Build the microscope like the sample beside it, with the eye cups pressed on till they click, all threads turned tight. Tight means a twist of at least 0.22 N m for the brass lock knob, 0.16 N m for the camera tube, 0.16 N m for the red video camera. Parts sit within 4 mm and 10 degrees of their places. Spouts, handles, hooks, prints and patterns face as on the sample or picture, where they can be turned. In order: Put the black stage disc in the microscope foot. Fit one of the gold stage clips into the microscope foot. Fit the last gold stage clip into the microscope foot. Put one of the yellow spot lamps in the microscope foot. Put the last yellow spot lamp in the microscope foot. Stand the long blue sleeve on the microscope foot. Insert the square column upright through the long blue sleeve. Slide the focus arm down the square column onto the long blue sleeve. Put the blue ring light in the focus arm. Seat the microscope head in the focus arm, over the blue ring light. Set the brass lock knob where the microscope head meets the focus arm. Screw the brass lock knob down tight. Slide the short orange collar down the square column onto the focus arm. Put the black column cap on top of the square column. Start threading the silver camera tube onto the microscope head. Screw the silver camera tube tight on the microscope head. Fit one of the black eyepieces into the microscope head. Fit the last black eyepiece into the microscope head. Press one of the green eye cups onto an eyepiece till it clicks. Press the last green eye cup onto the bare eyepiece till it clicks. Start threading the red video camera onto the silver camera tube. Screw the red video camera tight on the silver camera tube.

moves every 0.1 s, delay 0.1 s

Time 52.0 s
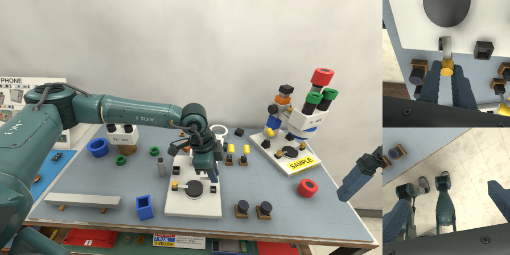C537 R581572280500600500593500462110e630528225 L520613323532594491528500596016e428550325 E522538

L502506497
L500502499500501500500
L500500500
hold
L500501500
L499505500501499500500
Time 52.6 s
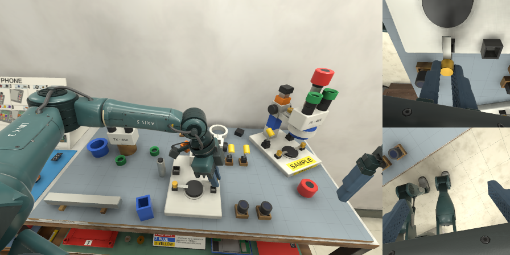C537 R581572280500600500593500462110e630528225 L520615322533594489531500595016e428551324 E522538

L498510500502498500500
L498511500
L499510500
L500509501
L500508500
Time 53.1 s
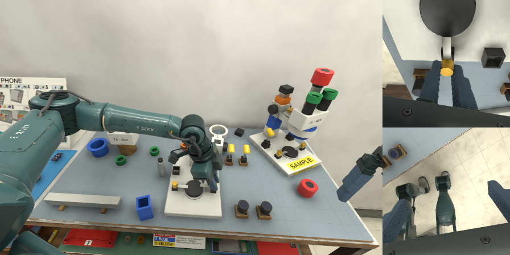C537 R581572280500600500593500462110e630528225 L520620322533594491530498595016e428554324 E522538

L500509501
L500509501
L500510501
L499509501
L499510501
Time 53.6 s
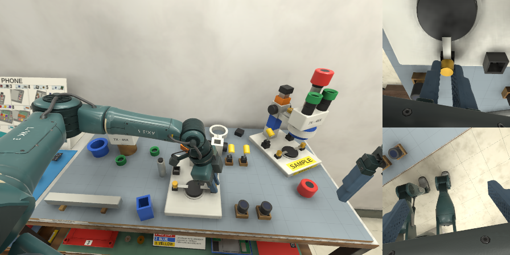C537 R581572280500600500593500462110e630528225 L520622322533594491530498595016e428555324 E522538

hold
hold
L500506501
L500502500500500501510
L500501500
hold
